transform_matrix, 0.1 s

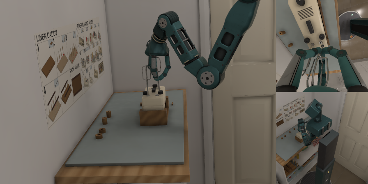R 425 -158 205, 3 0 -100, -70 71 -2, 2, tips 0 -10 151, 8 4 150, -7 4 150. Base. Camera 311 1291 527, 13 -96 -25, -99 -12 -8
matrix: -0.711 -0.702 0.033 0.425 -0.702 0.712 0.002 -0.158 -0.025 -0.022 -0.999 0.205; gripper: 0.002; thumb: 0.000 -0.010 0.151; index: 0.008 0.004 0.150; middle: -0.007 0.004 0.150
base: 0.000 0.000 0.000

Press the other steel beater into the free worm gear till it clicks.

matrix: -0.735 -0.676 0.041 0.429 -0.678 0.735 -0.034 -0.157 -0.007 -0.052 -0.999 0.204; gripper: 0.000; thumb: 0.000 -0.007 0.149; index: 0.002 0.002 0.147; middle: -0.002 0.001 0.147
